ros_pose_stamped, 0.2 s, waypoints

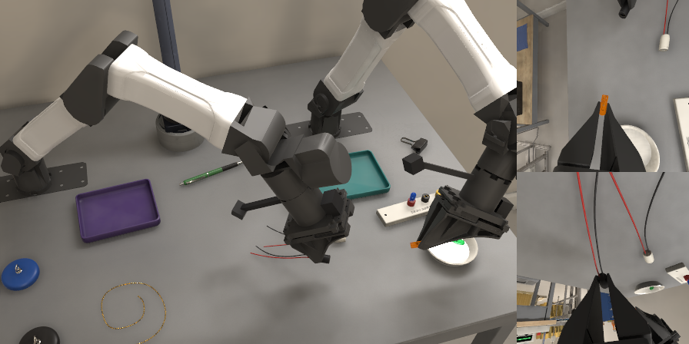R 397 155 49, 31 47 -83, -85 52 -2, 13. L 437 320 78, 29 -47 -83, -87 23 -43, 9. Camera 873 -77 776, -67 19 -72, 27 96 0
right_pose: {position: {x: 0.3972, y: 0.1554, z: 0.0492}, orientation: {x: -0.469, y: 0.833, z: 0.134, w: 0.262}}
right_gripper: {position: 0.0128}
left_pose: {position: {x: 0.4373, y: 0.3204, z: 0.0777}, orientation: {x: 0.551, y: -0.783, z: 0.288, w: 0.021}}
left_gripper: {position: 0.0090}

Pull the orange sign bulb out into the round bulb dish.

right_pose: {position: {x: 0.4013, y: 0.1627, z: 0.0472}, orientation: {x: -0.474, y: 0.840, z: 0.099, w: 0.244}}
right_gripper: {position: 0.0100}
left_pose: {position: {x: 0.4314, y: 0.3739, z: 0.0677}, orientation: {x: 0.658, y: -0.702, z: 0.247, w: 0.114}}
left_gripper: {position: 0.0056}
